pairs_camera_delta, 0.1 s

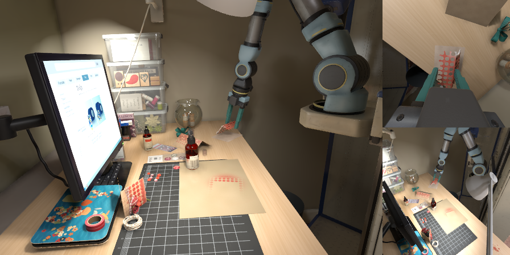R 179 -18 1048, -14 86 48, -69 -43 57, 39. Camera 387, -5 -95 -31

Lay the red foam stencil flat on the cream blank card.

position x=-1 y=+14 z=+6 rotation rx=+2.8 ry=-0.4 rz=+2.4 grip=-1
